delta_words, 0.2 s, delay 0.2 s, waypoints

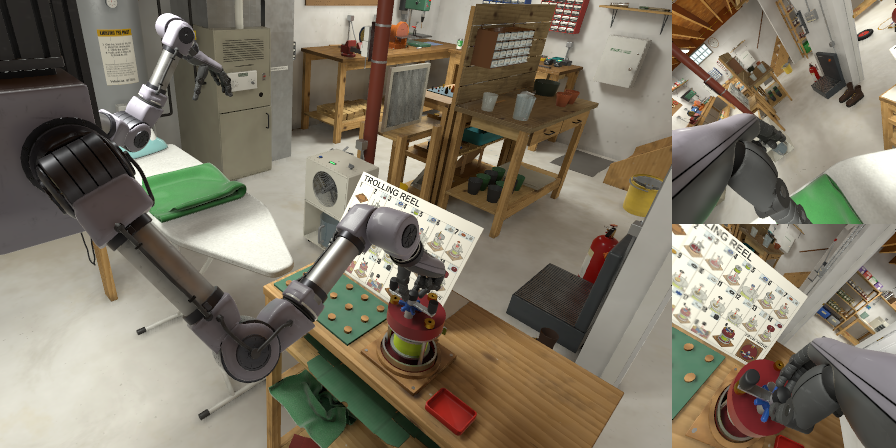R 208 598 741, 0 100 -2, 80 1 60, 20, tips 15 29 124, 22 64 125, 5 65 125, -11 41 60, -27 39 55. L -368 390 1425, 0 100 0, -73 0 -68, 96, tips 15 12 123, 26 -105 124, 5 -106 125, -16 -106 122, -40 -102 103. Base. Camera 805, 4 51 86, 100 -7 0

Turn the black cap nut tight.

R left 1 up 1 near 2 ccw 50 tipleft 1 open 1t500500500i500502500m500501500r500500506l500499505 L right 0 tipaway 0t500500500 B500500500
